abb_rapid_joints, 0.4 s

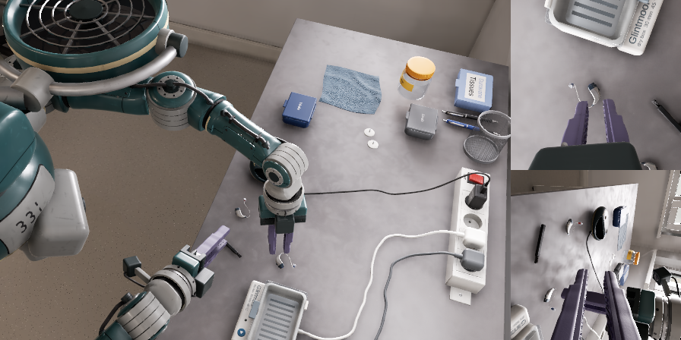R joints 56 20 -65 91 -94 39 -120, 386 125 124, 17 90 -41, 8 40 91, 17. L joints 88 19 -98 40 100 -78 -48, 484 182 50, 6 -10 -99, -92 -39 -2, 16. Torso joints 432. Camera 552 -283 909, -16 58 -80, 95 31 4
T_ROB_R: MoveAbsJ [55.8,20.2,-65.0,90.6,-94.3,39.1,-120.3], vmax, fine, tool0;
T_ROB_R: g_MoveTo 16.9;
T_ROB_L: MoveAbsJ [88.1,19.5,-98.3,39.6,99.8,-77.6,-47.6], vmax, fine, tool0;
T_ROB_L: g_MoveTo 16.0;
Set_torso [432.4];

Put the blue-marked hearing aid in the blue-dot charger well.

T_ROB_R: MoveAbsJ [55.7,20.2,-65.0,90.7,-94.3,39.1,-120.3], vmax, fine, tool0;
T_ROB_L: MoveAbsJ [87.0,19.9,-98.4,40.6,99.2,-76.0,-47.2], vmax, fine, tool0;
